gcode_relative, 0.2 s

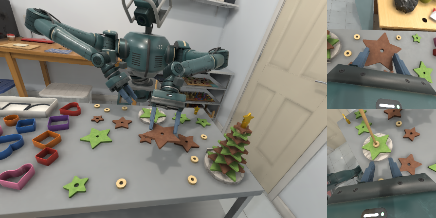R 395 -79 881, 29 65 -70, 91 -41 0, 40. L 645 21 909, 69 -19 -70, -26 -96 1, 68. Base. Camera 1021 -86 1205, -84 22 -50, 17 98 15

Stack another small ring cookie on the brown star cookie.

T1 G91 G1 X-4.4 Y-39.8 Z0.3 A0.1 B0.0 C4.8 S39.8
T2 G91 G1 X-30.1 Y2.0 Z26.1 A0.0 B-0.1 C-2.1 S65.6
